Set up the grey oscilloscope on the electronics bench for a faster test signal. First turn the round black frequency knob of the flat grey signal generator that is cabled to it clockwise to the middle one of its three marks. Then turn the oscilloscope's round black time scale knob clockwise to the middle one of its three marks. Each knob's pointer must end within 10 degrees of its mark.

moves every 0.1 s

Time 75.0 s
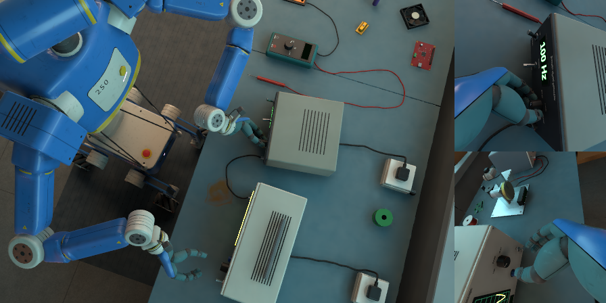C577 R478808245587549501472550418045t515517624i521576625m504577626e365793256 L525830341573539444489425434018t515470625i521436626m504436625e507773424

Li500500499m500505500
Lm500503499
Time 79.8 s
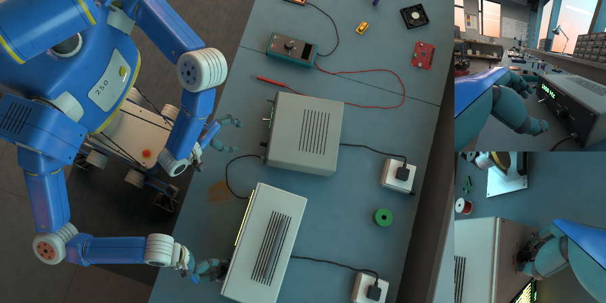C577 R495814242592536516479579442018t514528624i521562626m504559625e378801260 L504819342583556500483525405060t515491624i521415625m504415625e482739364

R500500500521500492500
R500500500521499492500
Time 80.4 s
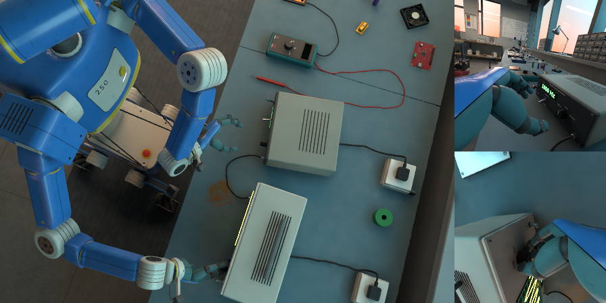C577 R495814243596513526492598479018t514528624i521562626m504559625e376806263 L504819342583556500483525405060t515491624i521415625m504415625e482739363

R500500499520500492500
R500500499518500493500
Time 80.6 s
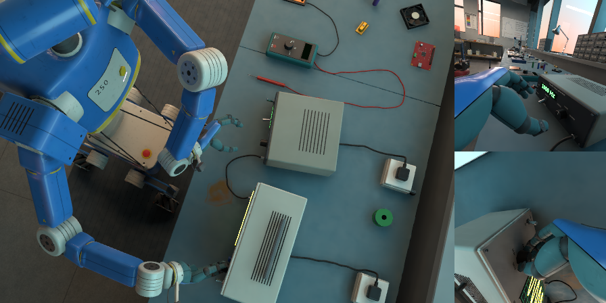C577 R495814243596505527497600493018t514528624i521562626m504559625e376808265 L504819342583556500483525404060t515491624i521415625m504415625e482739363

R500500500515500494500
R500500499510500496500
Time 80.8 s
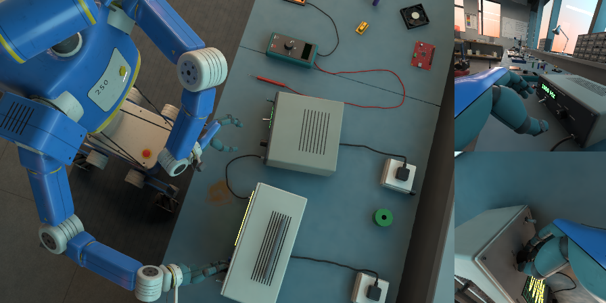C577 R495814243596499528500600502018t514528624i521562626m504559625e377809266 L504819342583556500483525404060t515491624i521415625m504415625e482739363

hold
hold
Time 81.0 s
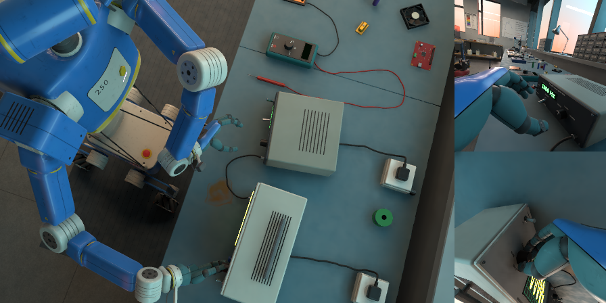C577 R495814243596498528501600505018t514528624i521562626m504559625e377810267 L504819342583556500483524404060t515491624i521415625m504415625e481739363

hold
Rt503517495i499489496m500495498
R499499500t499500500i500499500m500499500
Rt500498500i500502500m500502500
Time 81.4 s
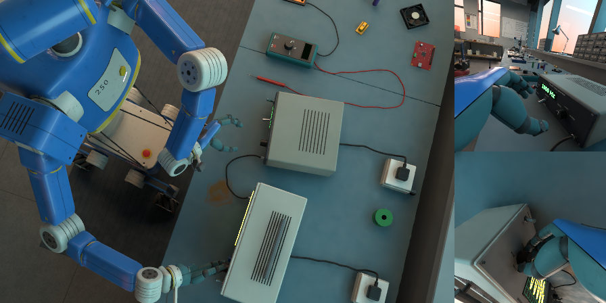C577 R495814243596498528501600505020t514526625i521563626m504559625e377810267 L504819342583556500483525405060t515491624i521415625m504415625e481739363

R498498500t500496500i500504500m500504500
R496498501t501492499i500510499m500513499
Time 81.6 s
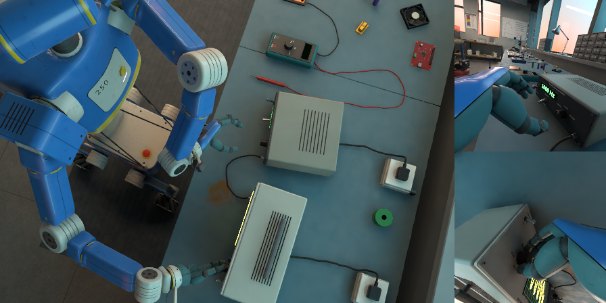C577 R494814242596497527501600504025t514524624i521565626m504562625e377810267 L504820342583556500483525405060t515491624i521415625m504415625e481739363

R493498501t501500500i500502500m500505500
R485498502t501491500i500511500m500514500
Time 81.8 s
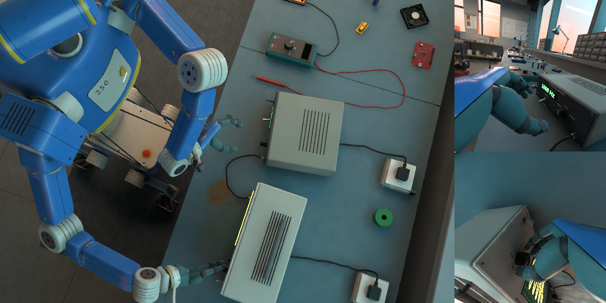C577 R493814242596498528501600504032t515521624i521569625m504568625e376810267 L504820342583556500483525405060t515491624i521415625m504415625e481739363

R476497501t501488500i500515500m500516500
R464496501
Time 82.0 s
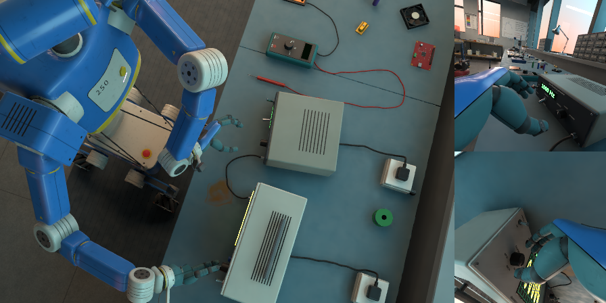C577 R488814242596498527501600504051t515513624i521579626m504579625e373810268 L504820342583556500483525405060t515491624i521415625m504415625e481739363

R458493501t500493500
R458491501
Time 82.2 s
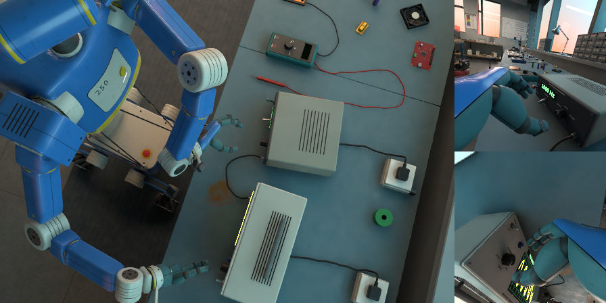C577 R480813242596498527501600504060t515509624i521584625m504584625e366810269 L504820342583556500483525405060t515491624i521415625m504415625e481739363

R464491501
R478494501
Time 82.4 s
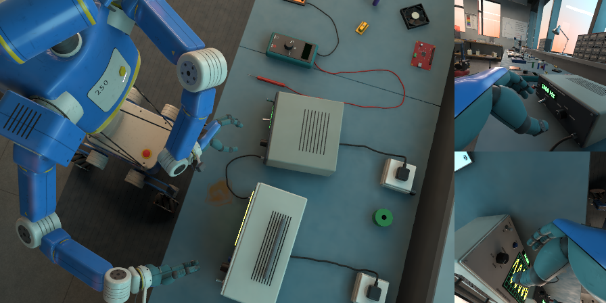C577 R473812242596498527501600504060t515509624i521584625m504584625e360810270 L504819342583556500483525405060t515491624i521415625m504415625e482739363

hold
hold
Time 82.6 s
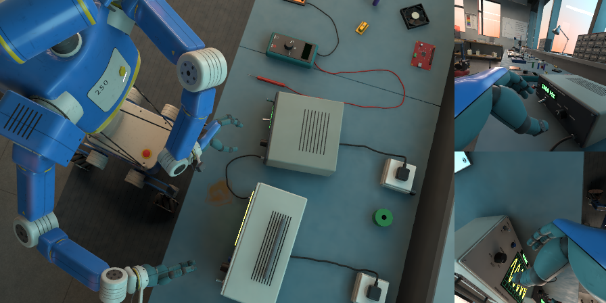C577 R472811242596498528501600504060t515509624i521584625m504584625e358810271 L504819342583556500483525405060t515491624i521415625m504415625e482739363

hold
hold
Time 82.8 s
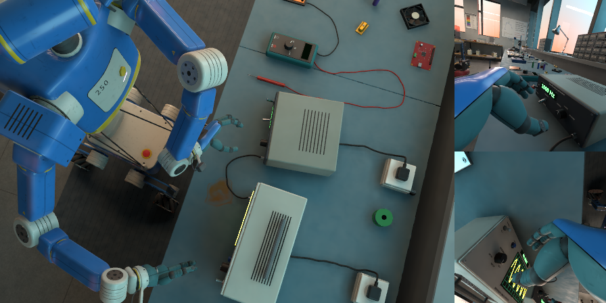C577 R472812242596498528501600504060t515509624i521584625m504584625e358810271 L504820342583556500483525405060t515491624i521415625m504415625e482739363

hold
hold
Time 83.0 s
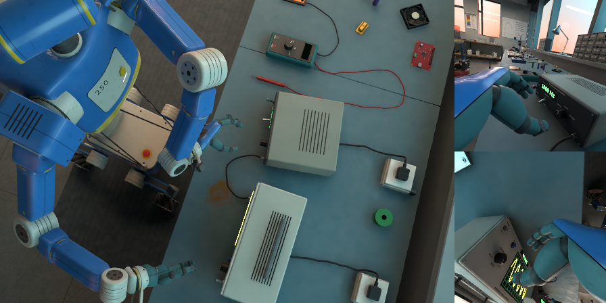C577 R472812242596498528501600504060t515509624i521584625m504584625e358810271 L504819342583556500483525405060t515491624i521415625m504415625e482739363

hold
hold
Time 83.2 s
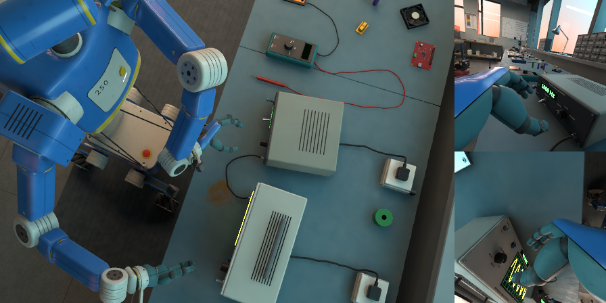C577 R472812242596498528501600504060t515509624i521584625m504584625e358810271 L504820342583556500483525405060t515491624i521415625m504415625e482739363

hold
hold
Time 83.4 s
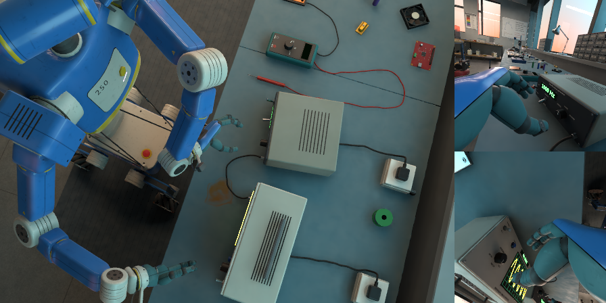C577 R472812242596498528501600504060t515509624i521584625m504584625e358810271 L504820342583556500483525405060t515491624i521415625m504415625e482739363

done
